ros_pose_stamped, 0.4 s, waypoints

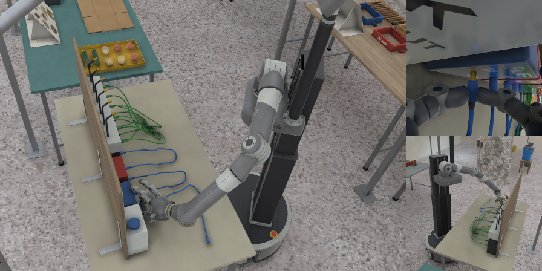R 540 505 860, 81 -34 -48, 29 -48 83, 7, tips 0 -18 157, 30 94 176, 0 12 161, -30 94 176. Base. Camera 231 1498 2454, 5 -68 -73, -98 -17 9
pose: {position: {x: 0.5404, y: 0.5055, z: 0.8601}, orientation: {x: 0.784, y: 0.350, z: 0.352, w: 0.372}}
gripper: {position: 0.0072}
thumb: {thumb_x: 0.0000, thumb_y: -0.0183, thumb_z: 0.1572}
index: {index_x: 0.0303, index_y: 0.0941, index_z: 0.1760}
middle: {middle_x: 0.0000, middle_y: 0.0121, middle_z: 0.1607}
ring: {ring_x: -0.0303, ring_y: 0.0944, ring_z: 0.1759}
base: {forward: 0.0000, left: 0.0000, turn_left: 0.000}

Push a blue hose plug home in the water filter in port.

pose: {position: {x: 0.5414, y: 0.5117, z: 0.8641}, orientation: {x: 0.785, y: 0.348, z: 0.351, w: 0.373}}
gripper: {position: 0.0000}
thumb: {thumb_x: 0.0000, thumb_y: -0.0003, thumb_z: 0.1452}
index: {index_x: 0.0303, index_y: 0.0943, index_z: 0.1760}
middle: {middle_x: 0.0000, middle_y: -0.0159, middle_z: 0.1417}
ring: {ring_x: -0.0303, ring_y: 0.0945, ring_z: 0.1759}
